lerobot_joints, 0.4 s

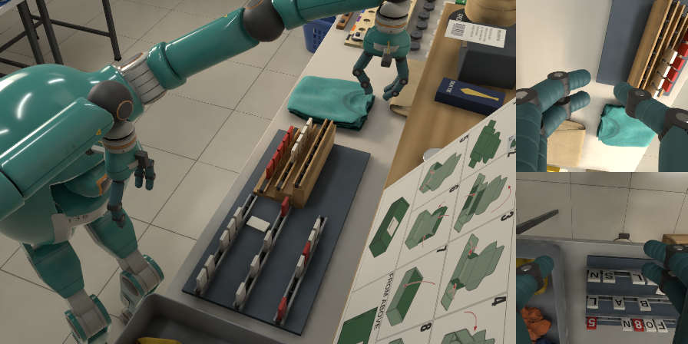R joints 139 47 -69 110 122 -96 -21, 347 1 221, -1 0 -100, -48 88 1, 84, tips 0 -55 145, 12 46 146, -12 46 146. L joints 145 74 -100 34 -79 116 -161, 545 509 320, 1 2 -100, -86 -51 -2, 21, tips 0 20 145, 12 -18 146, -12 -19 146. Torso joints 388. Camera 992 -318 963, -50 51 -70, 72 70 0
{"right_j1.pos": 138.8, "right_j2.pos": 46.7, "right_j3.pos": -69.2, "right_j4.pos": 109.9, "right_j5.pos": 121.5, "right_j6.pos": -95.7, "right_j7.pos": -21.0, "right_grip.pos": 66, "right_thumb_x.pos": 0.0, "right_thumb_y.pos": -54.8, "right_thumb_z.pos": 145.5, "right_index_x.pos": 11.5, "right_index_y.pos": 46.0, "right_index_z.pos": 145.7, "right_middle_x.pos": -11.5, "right_middle_y.pos": 46.0, "right_middle_z.pos": 145.7, "left_j1.pos": 145.4, "left_j2.pos": 74.0, "left_j3.pos": -100.1, "left_j4.pos": 33.9, "left_j5.pos": -78.7, "left_j6.pos": 115.7, "left_j7.pos": -161.0, "left_grip.pos": 17, "left_thumb_x.pos": 0.0, "left_thumb_y.pos": 19.6, "left_thumb_z.pos": 145.1, "left_index_x.pos": 11.5, "left_index_y.pos": -18.5, "left_index_z.pos": 146.2, "left_middle_x.pos": -11.5, "left_middle_y.pos": -18.8, "left_middle_z.pos": 146.5, "t1.pos": 388.4}

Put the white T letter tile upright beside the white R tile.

{"right_j1.pos": 139.1, "right_j2.pos": 33.2, "right_j3.pos": -73.3, "right_j4.pos": 94.8, "right_j5.pos": 116.4, "right_j6.pos": -94.0, "right_j7.pos": -20.2, "right_grip.pos": 42, "right_thumb_x.pos": 0.0, "right_thumb_y.pos": -41.0, "right_thumb_z.pos": 139.5, "right_index_x.pos": 11.5, "right_index_y.pos": 27.7, "right_index_z.pos": 130.8, "right_middle_x.pos": -11.5, "right_middle_y.pos": 27.7, "right_middle_z.pos": 130.8, "left_j1.pos": 145.1, "left_j2.pos": 74.1, "left_j3.pos": -100.1, "left_j4.pos": 34.2, "left_j5.pos": -78.6, "left_j6.pos": 115.5, "left_j7.pos": -160.9, "left_grip.pos": 16, "left_thumb_x.pos": 0.0, "left_thumb_y.pos": 19.1, "left_thumb_z.pos": 144.4, "left_index_x.pos": 11.5, "left_index_y.pos": -18.6, "left_index_z.pos": 146.1, "left_middle_x.pos": -11.5, "left_middle_y.pos": -18.2, "left_middle_z.pos": 146.2, "t1.pos": 390.1}
